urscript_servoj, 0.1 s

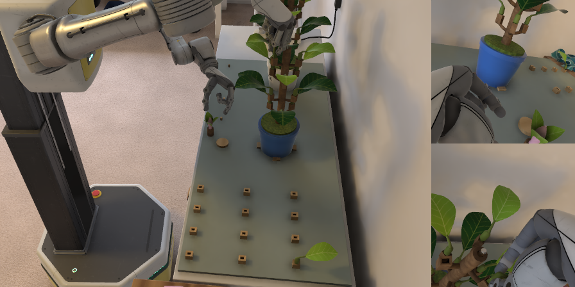R joints 109 45 -90 110 84 -99 126, 640 -86 384, -5 -1 -100, 74 -67 -3, 0, tips 16 38 133, 17 60 135, 7 48 68, -11 47 60. L joints 21 52 -59 123 36 -23 75, 477 50 74, -23 -78 -58, -96 28 0, 32, tips 13 -17 134, 17 -85 136, 6 -47 80, -11 -43 71. Torso joints 761. Base. Camera 509 -1104 998, -2 73 -68, 100 2 -1
servoj([1.9064, 0.7852, -1.5630, 1.9187, 1.4610, -1.7211, 2.1911]) # right
rq_move(255) # right
set_thumb([0.016, 0.038, 0.133]) # right
set_index([0.017, 0.060, 0.135]) # right
set_middle([0.007, 0.048, 0.068]) # right
set_ring([-0.011, 0.047, 0.060]) # right
servoj([0.3670, 0.9094, -1.0217, 2.1519, 0.6353, -0.4021, 1.3056]) # left
rq_move(176) # left
set_thumb([0.013, -0.017, 0.134]) # left
set_index([0.017, -0.085, 0.136]) # left
set_middle([0.006, -0.047, 0.080]) # left
set_ring([-0.011, -0.043, 0.071]) # left
set_torso([0.761])
set_base([0.000, 0.000, 0.0000])

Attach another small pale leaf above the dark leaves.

servoj([1.8987, 0.7823, -1.5669, 1.9226, 1.4525, -1.7175, 2.1981]) # right
set_thumb([0.017, 0.045, 0.132]) # right
set_index([0.019, 0.051, 0.132]) # right
set_ring([-0.011, 0.046, 0.060]) # right
rq_move(175) # left
set_thumb([0.013, -0.016, 0.134]) # left
set_middle([0.006, -0.047, 0.079]) # left
set_base([0.000, 0.000, 0.0002])
